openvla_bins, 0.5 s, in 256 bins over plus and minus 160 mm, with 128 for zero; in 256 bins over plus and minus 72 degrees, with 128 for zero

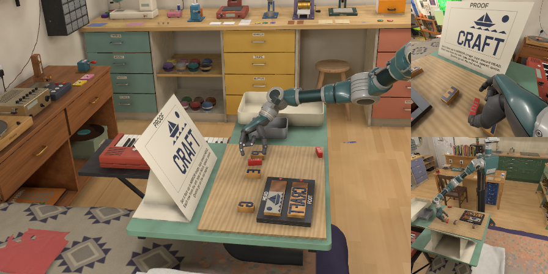R 175 54 1826, 5 99 -13, -100 5 3, 41, tips 15 8 125, 15 85 126, 6 44 74, -10 41 66, -22 39 59. Base. Camera 1762, -6 -90 -43

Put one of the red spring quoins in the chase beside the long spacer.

129 131 129 128 128 128 109 128 128 128 128 128 128 128 128 128 128 128 128 128 128 128 128 128 128
